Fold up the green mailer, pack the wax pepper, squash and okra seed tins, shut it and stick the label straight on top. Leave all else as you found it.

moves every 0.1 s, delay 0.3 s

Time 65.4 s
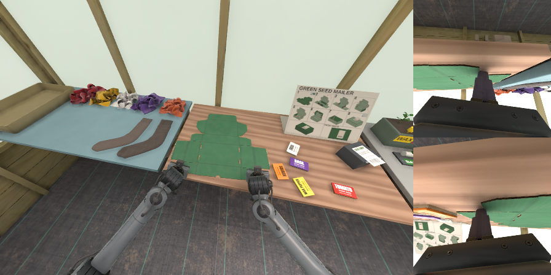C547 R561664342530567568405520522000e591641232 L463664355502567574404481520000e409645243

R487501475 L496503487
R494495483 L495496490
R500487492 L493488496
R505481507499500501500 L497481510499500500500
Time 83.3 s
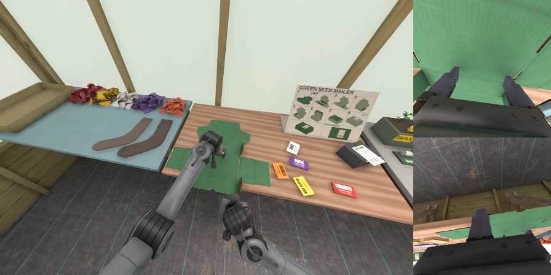C547 R524669310511584553402500520000e590642233 L507664369507594534402500521094e459621271

R502488509 L499516498
R502478506
R502474506
R502473510
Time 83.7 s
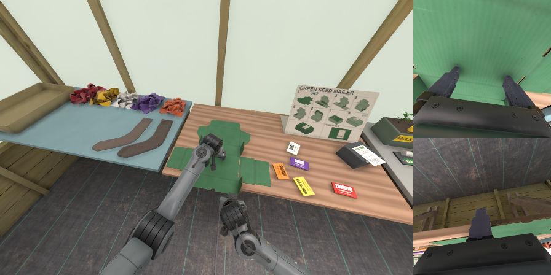C547 R525670315512584553402500522000e587643233 L507665369507594534402500521094e459620271

R502473514
R503477518
R504481522
R505486525
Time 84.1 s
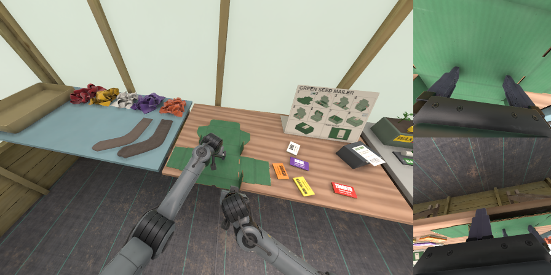C547 R526659319512584553402501522000e584642237 L507665370507593535402500521094e459620271

R506488525
R505477517
R503464510
R505466516
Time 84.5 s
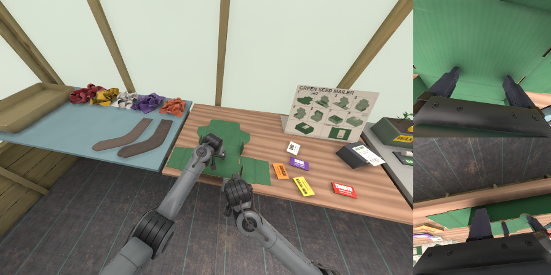C547 R528652329512584553402500521000e578642241 L507665370507593535402500520094e459620271

R509477525
R513488535
R515496543
R516498547
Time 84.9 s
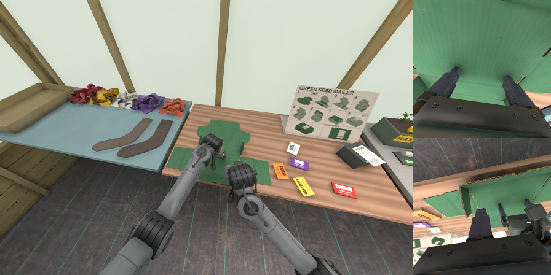C547 R530640336512584553402500521000e573638249 L507665370507593535402500520094e459620271

R516499547
R517502547
R518504547
R518508546502500500500
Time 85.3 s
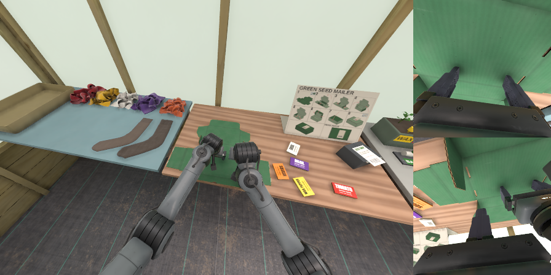C547 R537638359512584553402500521000e562634257 L507665370507594535402500520094e459620271

R518513545
R519516544503500499500
R517515541
R511510524
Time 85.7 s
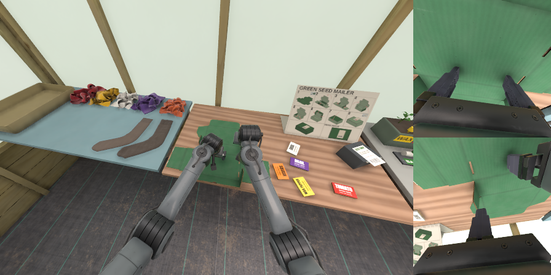C547 R544640377512584554402500521000e554624266 L507665370507594535402500520094e459620271

hold
R501502498501500500500
hold
R501502497
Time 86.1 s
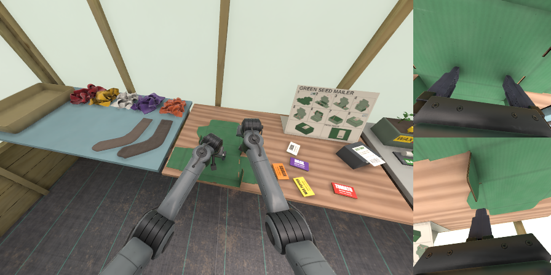C547 R550645392512582555402500521000e552615272 L507665369507594535402500520094e459620271

R500508494
R498515489500499500500
R498512487
R498504486
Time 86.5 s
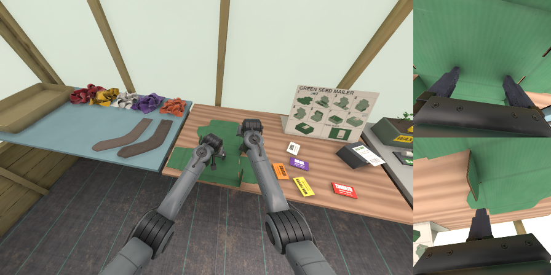C547 R550646391512582556402500521000e552616271 L507665370507594535402500520094e459620271

R497498486498500500500
R496497484497500500500
R496496482496500501500
R496496479496500501500
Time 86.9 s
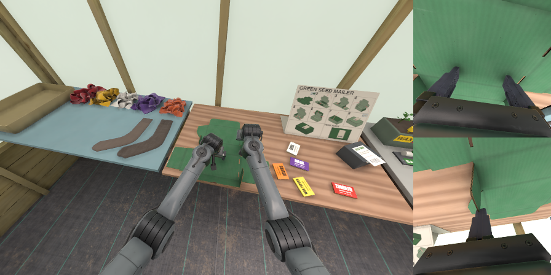C547 R549648386512582556402500520000e553622267 L507665369507594534402500520094e459620271

R496499476495500501500
R495503474494500501500
R495505473494500501500
R495507473494500501500
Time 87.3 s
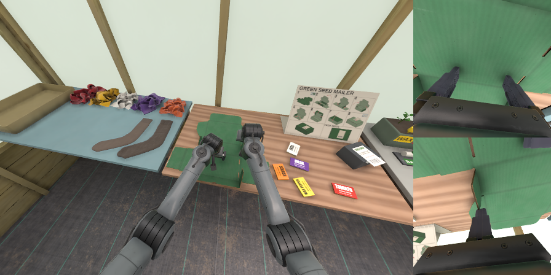C547 R548644381511583554402500520000e555625265 L507665369507594534402500521094e459620271

R495510473494500501500
R495513474495500500500
R496515476495500500500
R497517478495500501500
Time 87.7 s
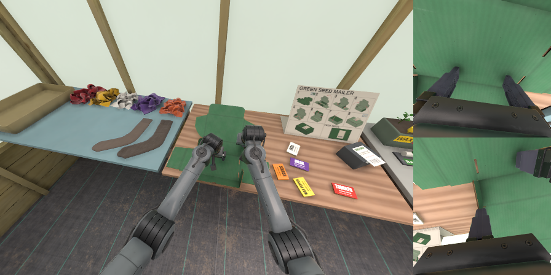C547 R545643370510587549402500520000e556629261 L507665369507594534402500521094e459620271

R497518481495500501500
R498518484496501501500
R499517488497501501500
R500516491497500500500
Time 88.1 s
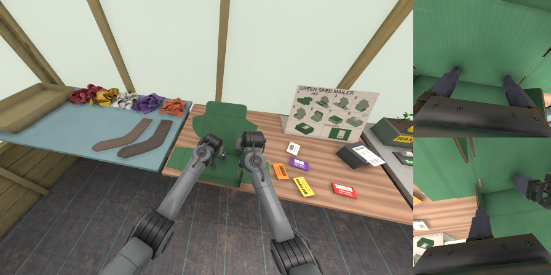C547 R544646363509589545402500520000e558633257 L507665370507594534402500521094e459620271

R501512495
hold
hold
L498511497
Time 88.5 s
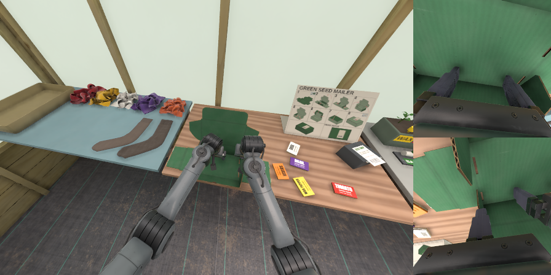C547 R543650358509591541402500520000e558635255 L507665370507593535402500521094e459620271

L499507498
L499502499
L499495499500500500460
L497476495501500500460
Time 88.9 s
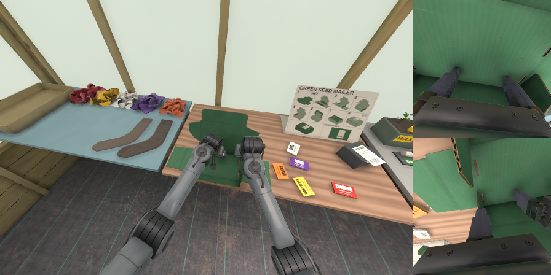C547 R543650358508591542402500520000e558635255 L507665370507594534402500521094e460619272

L492457491503500499460
L485453488505500499500
L478458485507500499460
L471466481509500498471
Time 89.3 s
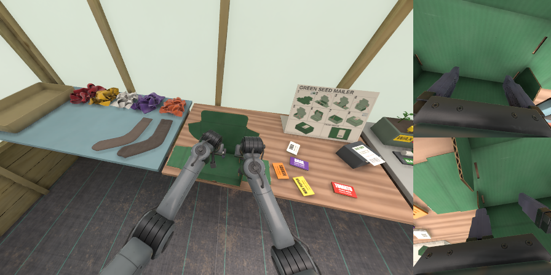C547 R543650358509591542402500520000e558635255 L506654368508593536402500521083e458622271

L465475478509500498500
L461488475509500498500
L461501475509500498500
L470517482508500499500
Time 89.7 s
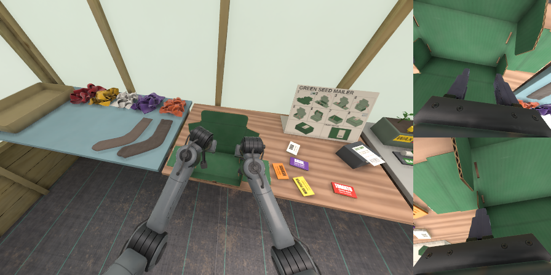C547 R543650358509591542402500520000e558635255 L492638359511586550402500521040e451633263

L483529491506500499500
L493537498505500499500
L499540502505499499500
L501535506
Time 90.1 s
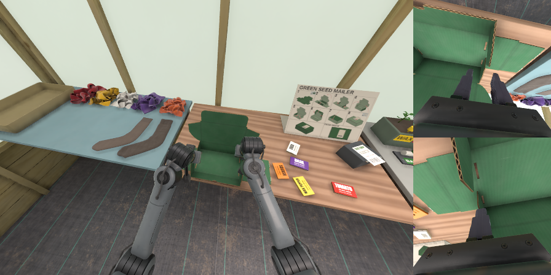C547 R543650358509590542402500520000e558635255 L481644352513580558402500521040e441645249

L502526511500500500500
L504516516497501501500
L504509518495500501500
L504504520496500501500
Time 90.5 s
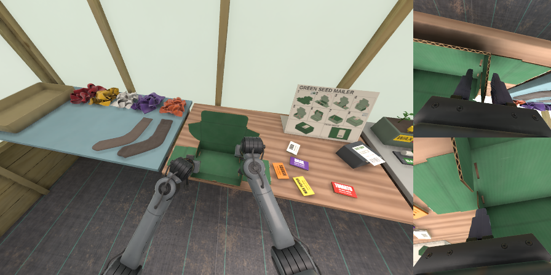C547 R543650358509590542402500520000e558635255 L481660356513578561402500521040e433647247

L505506520497500500500
L504509519499500500500e503488517
L504513518
L503517515502500500500
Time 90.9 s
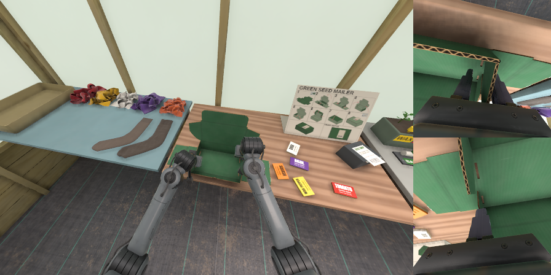C547 R543651358509590542402500520000e558636255 L483661365512582556402500521040e439642255

L502520510504500499460
L500518502
hold
R500502496500500500500 L500502497500500500510
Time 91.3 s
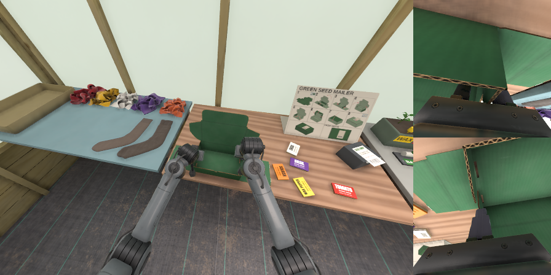C547 R543650359509590542402500520000e558636254 L485663373513581558402500521040e440637260

L500503497500500500508
L500502499
hold
L500504498501501500500
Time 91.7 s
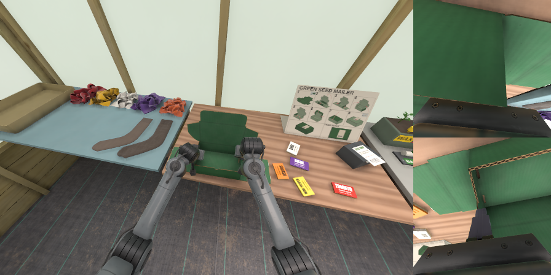C547 R543650358509590542402500520000e559636255 L485663372512582556402500520007e441637261

hold
hold
hold
R500503500 L500503499501500500461
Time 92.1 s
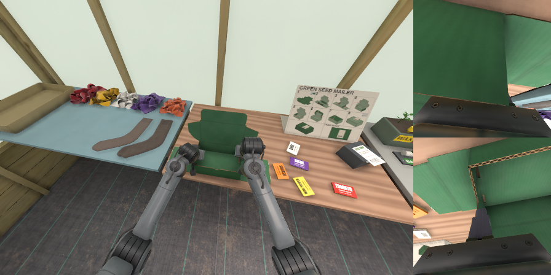C547 R543650358509590542402500520000e559636255 L485663372512582556402500521040e440637261

R500504501
hold
L499504498
L500507498
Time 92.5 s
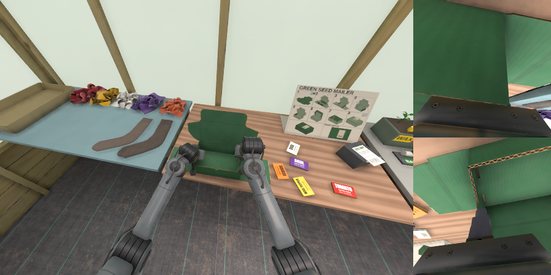C547 R543650359509590542402500520000e558635255 L485663372512581557402500521011e440637261

L501509498
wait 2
R501500502
R501496506500498500500
R501492508
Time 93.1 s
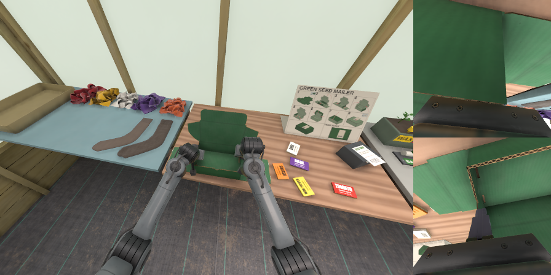C547 R543650359509590542402500521000e559636255 L485663372512581557402500520007e440637261

R503490504500499500500
R514485490500499500500
R527481477
R536489471
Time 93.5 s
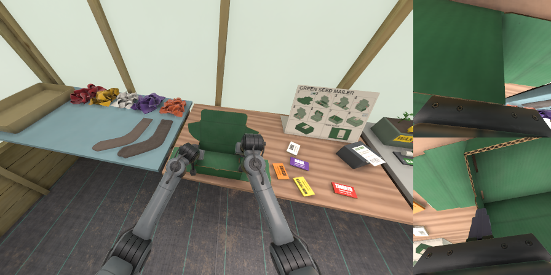C547 R544647361508590542402500518000e558633257 L485663372512581557402500520007e440637261

R539500470
R540507470501500500500 L500509497
R541509471e505519471
R539512472500500499500e499517472
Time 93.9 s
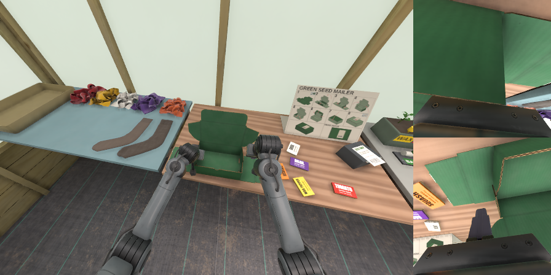C547 R558643350508590543402500518000e565639250 L485663372512581557402500520007e440637261

R535516475
R528528480498500498500
R521536485496500497500
R511525491
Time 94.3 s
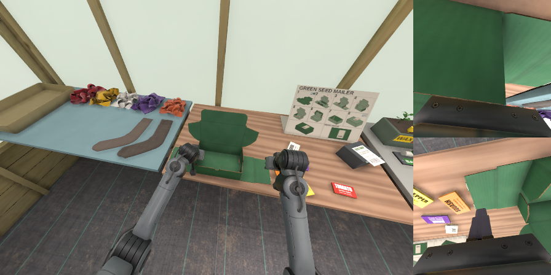C547 R576649338508590544402500518000e565647238 L485663372512581557402500520007e440637261

R503508496
hold
hold
hold
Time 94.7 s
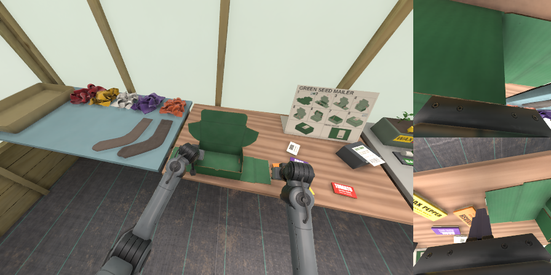C547 R580658335510591541402503517000e566649232 L485663372512581557402500520007e440637261

hold
R501501498
hold
hold
R500501498
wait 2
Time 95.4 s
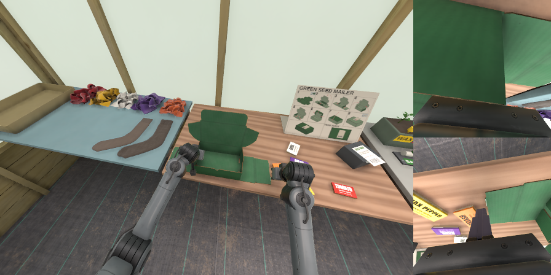C547 R580658334510591541402503518000e566649232 L485663372512581557402500520007e440637261

hold
Re497500501
Re493500501
Re492500502
Re493500503
Re493500503
R501508497499501500500
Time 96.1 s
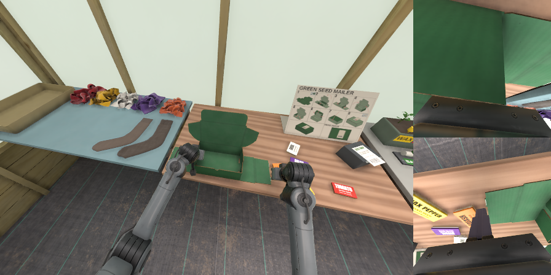C547 R580658334510591541402503518000e564650232 L485663372512581557402500520007e440637261

R501520495
R502522495
R501515497
R498507499
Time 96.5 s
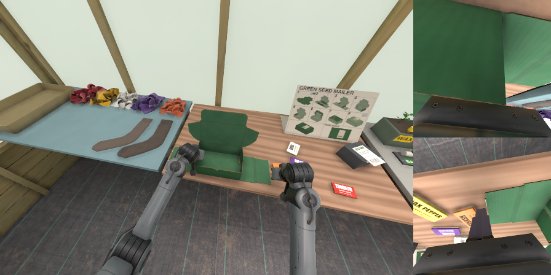C547 R580660334511591540402504518000e563650231 L485663372512581557402500520007e440637261

R494503499
R491502500500500500500
R489502500
R489500501
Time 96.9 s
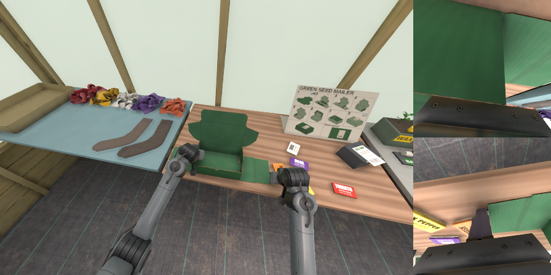C547 R580665334511591540402504519000e564651229 L485663372512581557402500520007e440637261

R490496501
R491491501
R493486500
R492483501e490496510
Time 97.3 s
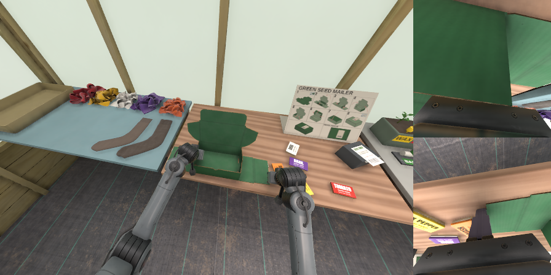C547 R578665334512591539402505519000e565651229 L484663373512581557402501520007e440637261

R489481502500500502500e489495512
R484480503499500504500
R482480502498500507500
R477485503498500511500
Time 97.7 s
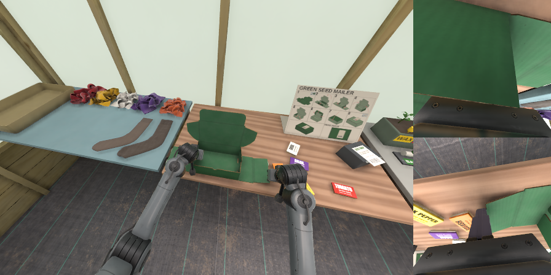C547 R576659334512591539402504519000e562649233 L485663373512581557402501520007e440637261

R472495504499500513500e461492514
R475508503499500509500
R482519501498500501500
R495527499498500493500
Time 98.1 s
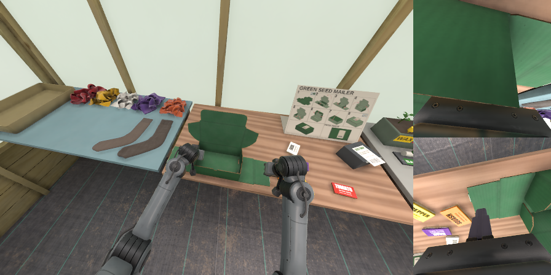C547 R567651336500593537402492519000e550646240 L485663373512581557402500520007e440637261

R506529498498500489500
R506524497498500491500
R498514498
R494504499
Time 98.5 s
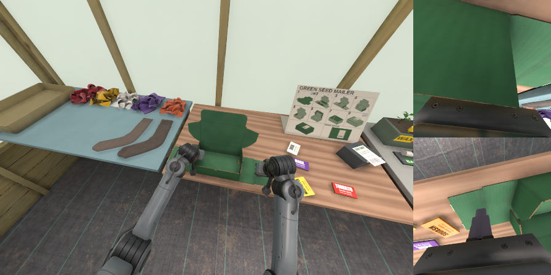C547 R561662337504594535402497519000e556648237 L485663373512581557402500520007e440637261

R495497499500499502500
R496491499501500504500
R497484499503500505500
R494480500505500506500
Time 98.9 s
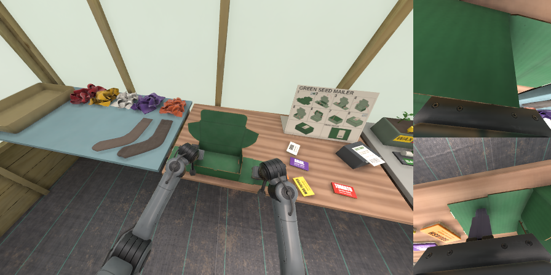C547 R560664337506594534402499519000e558648236 L485663373512581557402500520007e440637261

R490478501507500507500
R485478501506501504500
R480481501503501497500
R482484505501500493500
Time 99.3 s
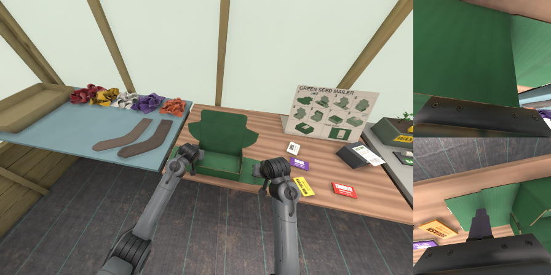C547 R557657338498592539402490519000e550648236 L485663373512581557402500520007e440637261

R488489508500500492500
R491492510499500492500
R492492510499500493500
R492492510500500493500
